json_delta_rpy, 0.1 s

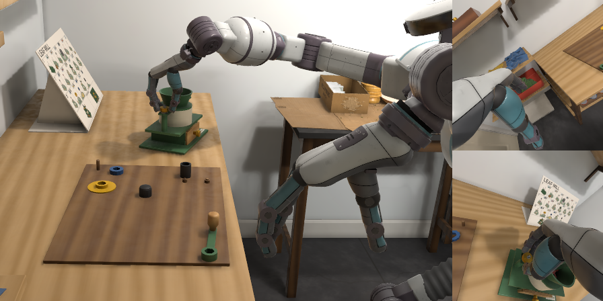R 813 -408 144, 0 0 -100, 86 -50 0, 23, tips 16 36 153, 34 77 155, 10 81 155. L 546 602 289, 0 0 -100, -100 0 0, 119, tips 21 13 152, 30 -130 154, 6 -130 154. Base. Camera 714 1248 665, -5 -93 -37, -100 4 5

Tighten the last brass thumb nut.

{"right": {"grip": 0.31, "thumb": {"thumb_x": 1.4, "thumb_y": 0.1, "thumb_z": 0.0}, "index": {"index_x": -0.3, "index_y": 1.9, "index_z": -0.1}}}
